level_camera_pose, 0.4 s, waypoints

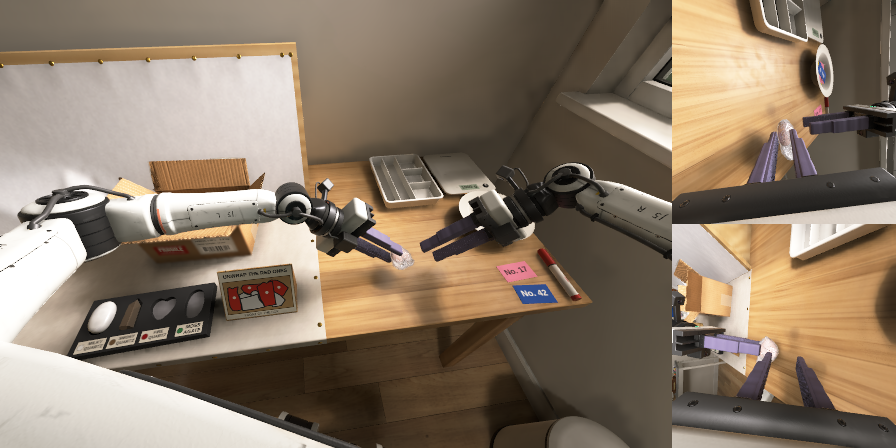R 218 457 332, -69 72 0, 72 69 3, 44. L 126 463 330, 78 62 3, 62 -78 4, 22. Base. Head 15 48. Camera 530, 0 74 67, 100 0 0
R555614333431572500572569503044 L531616333578562503562422504022 B500500500 E500500

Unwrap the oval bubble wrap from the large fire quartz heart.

R558609328410543505543590500044 L536609328588547496547412500015
